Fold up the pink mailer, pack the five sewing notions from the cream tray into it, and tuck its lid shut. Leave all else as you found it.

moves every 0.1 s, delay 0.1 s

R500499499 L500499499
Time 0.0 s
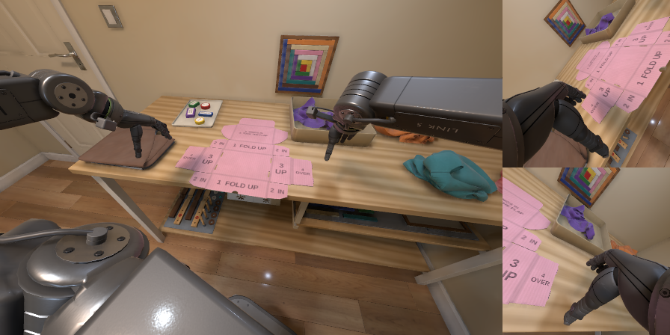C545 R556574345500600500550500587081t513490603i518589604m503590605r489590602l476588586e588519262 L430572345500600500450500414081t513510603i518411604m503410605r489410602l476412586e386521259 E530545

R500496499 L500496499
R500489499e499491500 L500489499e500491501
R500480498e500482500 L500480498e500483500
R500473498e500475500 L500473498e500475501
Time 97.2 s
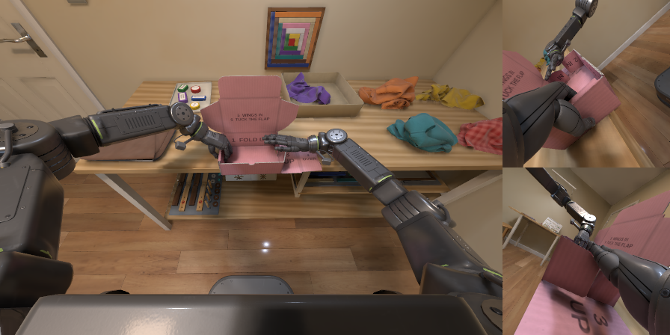C552 R524617355435576492425438521025t546587563i522620582m503629586r485622582l467603572e592591286 L472615351507600496400507499005t512470603i518453605m503452604r490450601l477452592e403553299 E500552

Rl498497503 L500510500494501498500t501493498i499505498m501500500
L500511500494501498500t501494499i500504499r500499501
L500509500494501497500t500495499
L500509500494501497500t500494498m499500500
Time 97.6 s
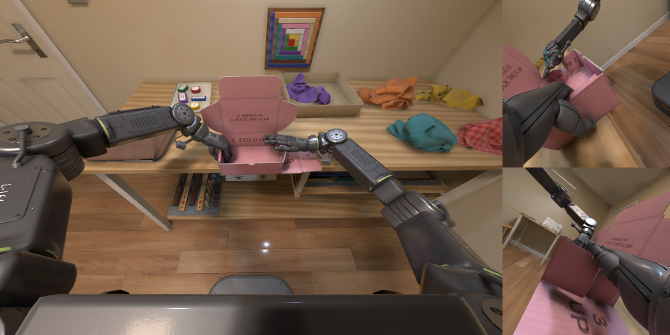C552 R524617355435576492425438521025t546587563i522620582m503629586r485622582l467603572e592591286 L472618351509599490400509500006t513471604i517453605m504452604r490449602l477452592e405556301 E500552

Rl498498502 L500509500494501498500t501494498r500501500
L500510499494501499500t501494498
Li500503499
Rl498498501 L500509499496500499500
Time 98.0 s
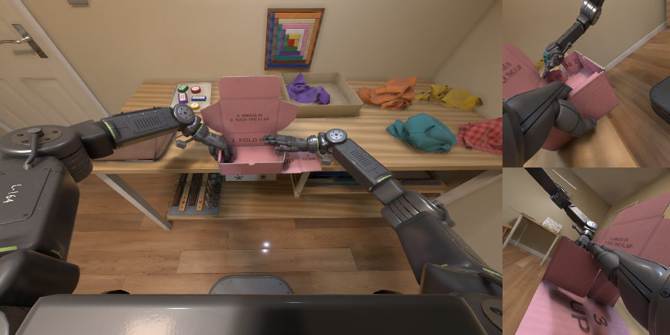C552 R524617355435576492425438521025t546587563i522620582m503629586r485622582l466603572e591592287 L473618352511598486401511501007t513472604i518454605m503452604r490450602l477452592e407557302 E500552

L499509500i500502499r500501500
hold
Lt500493498
Rl498497501
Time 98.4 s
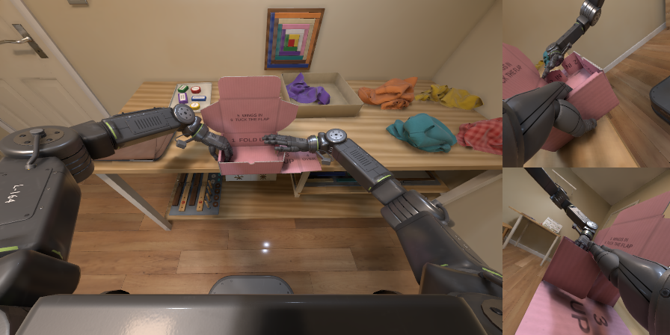C552 R524617355435576492425438521025t546587563i522620582m503629586r485622582l466604571e591592287 L473618352512598486401512501007t513472604i518453605m503452604r490451602l477452592e407558302 E500552

R499498500l498497501 L499507499t500497499i500501500
R499487500l498497502 L499505499t500501500i500500501
R504480498497502499500l499498500e513489498 L499500499496499500500i500499500m500499500r500499500l500499500
R511477494498503497500l500500498 L499494499t500502500i500498500m500498500r500497500l500498500
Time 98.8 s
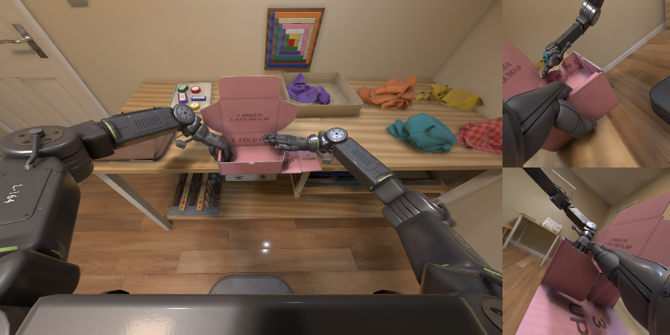C552 R524614355436576491424439523025t546587563i522620582m503629586r485622582l465600575e593590287 L473618351511598486401512501009t513474604i518453605m503452604r490451602l477452592e406557301 E500552

R524480486498505495500l501502497 L499482498500497500500t500502500i500497499m500497500r500496500l500497500
R537483477499508492500l501503497 L500467497506496501500t500503500i500496500m500496500r500496500l500496500e486477492
R546486469498511490500 L503455497510494501500t500509500i500488500m500489500r500491500l500487500
R550488463498512489500 L509450498512494501500t500514501i500483501m500485501r500487500l500486501
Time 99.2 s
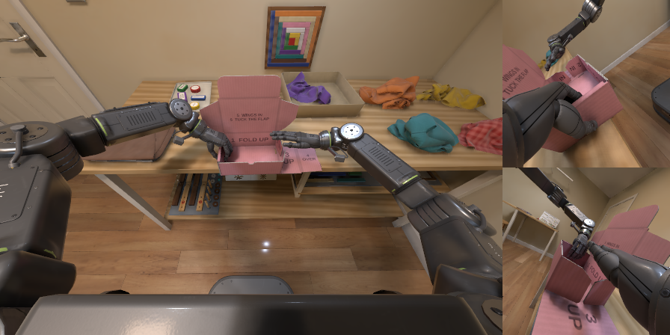C552 R535609348442581495422445530025t546587563i522620582m503629586r485622582l466602573e606584277 L473610350511599491401511498018t513477604i518447605m503446604r490445602l477446592e402551298 E500552

R546493460497513490500l500502498 L518455500509493500500t500518500i500480500m500484501r500484500l500480500
R538498459497513492500l500502498 L528465502507493499500t500519500i500481500m500482501r500482500l500483499e507476503
R527508456496514494500l500502498e533468451 L542477502504492496500t500519500i500482500m500480500r500484500l501484496
R519518453495514497500e527467453 L554486500503492492500t500517499i500485500m500480500r500482500l501489496
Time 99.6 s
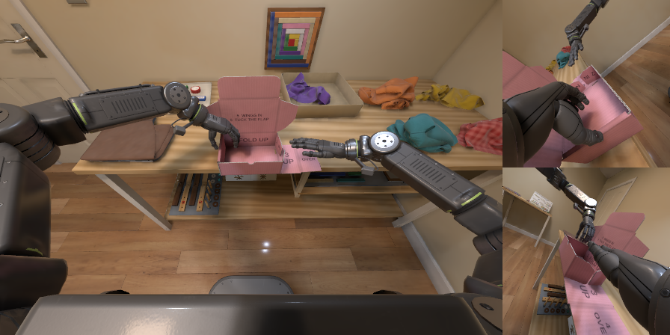C552 R548607335450587501422455544025t546587563i522620582m503629586r485622582l466604571e620574260 L481597352512599501401512491064t513500605i518423606m503424606r490424602l477423591e403542298 E500552

R511519460495511499500e518473464 L563493499502493488500r500488500l501493497
R506514474 L565498499502495487500i500494499l499493497
L563504500502497487500r500496500l499494497
L560509501502499488500
